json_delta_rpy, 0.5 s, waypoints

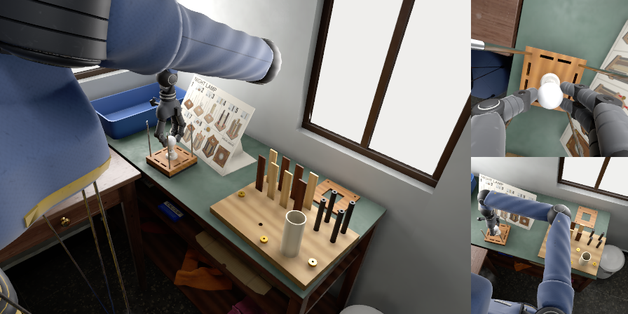R 676 178 881, -1 1 -100, 100 3 -1, 35, tips 0 -30 177, 15 27 178, -15 28 178. Camera -178 -670 1611, 70 44 -56, 56 -83 5

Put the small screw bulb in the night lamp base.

{"arm": {"position": {"x": 1.2, "y": -1.7, "z": 0.0}, "rotation": {"roll": 0.3, "pitch": 0.1, "yaw": 5.4}, "grip": 0.14, "thumb": {"thumb_x": 0.0, "thumb_y": 0.8, "thumb_z": -0.4}, "index": {"index_x": 0.0, "index_y": -0.5, "index_z": -0.5}, "middle": {"middle_x": 0.0, "middle_y": -0.6, "middle_z": -0.5}}}
